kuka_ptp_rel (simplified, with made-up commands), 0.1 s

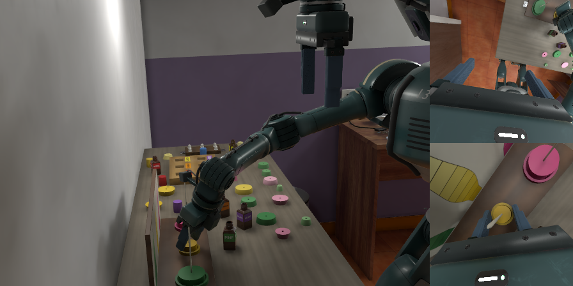R joints 72 6 -82 60 44 -89 -86, 612 -76 40, 34 -31 -89, -65 -76 1, 46. L joints 144 42 -108 91 -50 109 -131, 395 223 435, 0 0 -100, 0 -100 0, 110. Torso joints 366. Base. Camera 612 898 554, -7 -96 -27, -100 9 -4

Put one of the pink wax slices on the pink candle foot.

R: PTP_REL {A1 0.87, A2 0.23, A3 0.55, A4 0.76, A5 0.47, A6 -1.18, A7 -0.23}
